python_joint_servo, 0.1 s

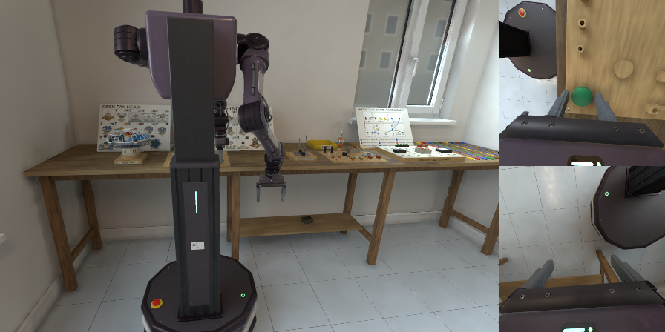R joints -45 -7 28 99 -24 -53 -5, 118 -337 641, 0 0 -100, 0 100 0, 110. L joints 73 -11 -118 76 -62 -10 89, 334 -105 782, 0 0 -100, 100 0 0, 50. Torso joints 792. Base. Camera -990 -48 1184, 94 -15 -31, -15 -99 3
right.servo_j([-0.779, -0.127, 0.484, 1.727, -0.425, -0.928, -0.089])
right.gripper.move(0.110)
left.servo_j([1.276, -0.193, -2.059, 1.332, -1.087, -0.183, 1.551])
left.gripper.move(0.050)
torso.move(0.792)
base.move(0.000, 0.000, 0.000)

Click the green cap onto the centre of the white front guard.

left.servo_j([1.276, -0.194, -2.058, 1.332, -1.089, -0.182, 1.552])
left.gripper.move(0.010)
